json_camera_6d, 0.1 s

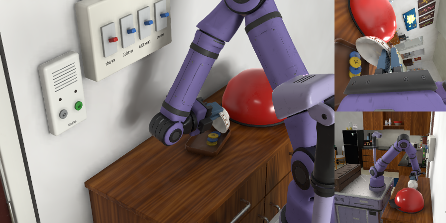R 141 -5 1630, 77 -27 58, 20 -76 -62, 8. Camera 941, -5 -86 -51
{"arm": {"position": [0.141, -0.005, 1.630], "rotation": [-0.613, -0.587, 0.530, 0.198, -0.762, -0.616], "gripper": 0.008}}

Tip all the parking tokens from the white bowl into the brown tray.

{"arm": {"position": [0.141, -0.008, 1.627], "rotation": [-0.610, -0.587, 0.532, 0.231, -0.774, -0.589], "gripper": 0.000}}
